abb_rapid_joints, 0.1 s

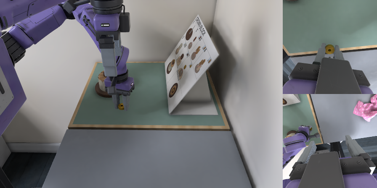R joints 140 1 62 61 104 120 -170, 489 16 343, 0 0 -100, 0 -100 0, 94. L joints 121 45 54 111 -50 -84 153, 471 182 62, 1 0 -100, 95 -32 1, 29. Torso joints 657. Base. Camera 582 -494 614, -4 80 -59, 100 3 -3
T_ROB_R: MoveAbsJ [140.1,1.4,62.5,61.4,103.8,119.7,-170.1], vmax, fine, tool0;
T_ROB_R: g_MoveTo 94.0;
T_ROB_L: MoveAbsJ [120.5,44.7,54.5,110.8,-50.0,-84.1,152.6], vmax, fine, tool0;
T_ROB_L: g_MoveTo 28.5;
Set_torso [657.3];
Set_base [0.0,0.0,0.0];

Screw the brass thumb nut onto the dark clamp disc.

T_ROB_R: MoveAbsJ [140.1,1.4,62.5,61.4,103.8,119.6,-170.0], vmax, fine, tool0;
T_ROB_L: MoveAbsJ [127.7,48.5,55.2,111.8,-41.5,-92.0,152.7], vmax, fine, tool0;
T_ROB_L: g_MoveTo 15.9;
Set_base [0.0,-0.1,0.0];
